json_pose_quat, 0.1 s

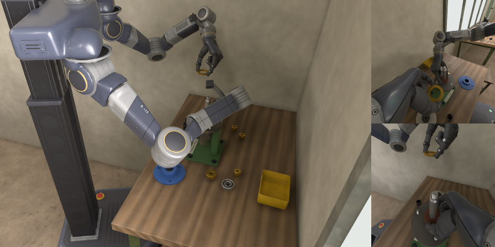R 456 -36 175, -49 20 -85, 39 92 -1, 23, tips 14 22 124, 15 76 125, 6 45 63, -10 42 57, -22 42 51. L 461 107 306, -41 -29 -87, -59 81 1, 27, tips 15 -17 124, 15 -74 126, 6 -45 62, -10 -42 56, -22 -41 51. Base. Camera 248 -970 821, 11 81 -58, 99 -12 2
{"right": {"position": [0.456, -0.036, 0.175], "rotation": [0.271, -0.193, -0.942, -0.049], "gripper": 0.023, "thumb": [0.014, 0.022, 0.124], "index": [0.015, 0.076, 0.125], "middle": [0.006, 0.045, 0.063], "ring": [-0.010, 0.042, 0.057], "little": [-0.022, 0.042, 0.051]}, "left": {"position": [0.461, 0.107, 0.306], "rotation": [0.247, 0.301, -0.918, 0.078], "gripper": 0.027, "thumb": [0.015, -0.017, 0.124], "index": [0.015, -0.074, 0.126], "middle": [0.006, -0.045, 0.062], "ring": [-0.010, -0.042, 0.056], "little": [-0.022, -0.041, 0.051]}, "base": [0.000, 0.000, 0.000]}

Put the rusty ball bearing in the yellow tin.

{"right": {"position": [0.459, -0.036, 0.184], "rotation": [0.270, -0.193, -0.942, -0.054], "gripper": 0.008, "thumb": [0.020, 0.069, 0.102], "index": [0.024, 0.025, 0.100], "middle": [0.006, 0.044, 0.063], "ring": [-0.010, 0.042, 0.056], "little": [-0.021, 0.042, 0.051]}, "left": {"gripper": 0.012, "thumb": [0.017, -0.026, 0.123], "index": [0.016, -0.065, 0.124], "ring": [-0.011, -0.043, 0.055], "little": [-0.021, -0.041, 0.051]}}
